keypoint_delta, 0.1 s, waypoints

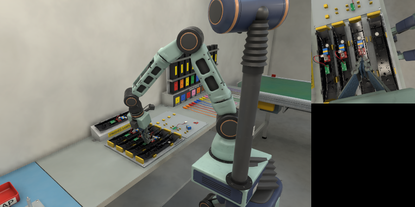R -65 603 1016, 19 94 28, 78 3 -62, 0. Base. Camera 1448, -1 37 93, 100 3 0

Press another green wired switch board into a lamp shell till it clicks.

R500502498498500503499501503 B500500500
